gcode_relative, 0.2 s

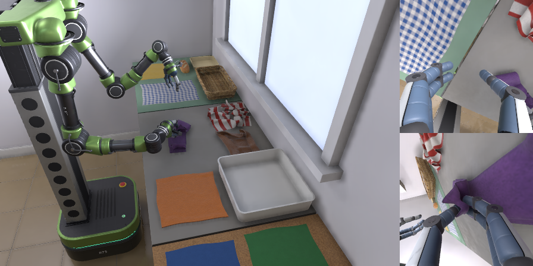R 514 -97 46, 49 65 -58, -34 -47 -81, 0, tips 0 -10 147, 12 2 147, -12 3 147. L 549 178 152, 11 5 -99, 43 -90 0, 48, tips 0 33 145, 12 -32 146, -12 -32 147. Base. Camera 357 -1368 975, 17 78 -60, 97 -22 -1

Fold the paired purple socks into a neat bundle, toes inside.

T1 G91 G1 X0.0 Y-0.3 Z-0.4 A0.2 B0.0 C-0.1 S0.0
T2 G91 G1 X0.0 Y0.0 Z0.0 A0.0 B0.0 C0.0 S48.2
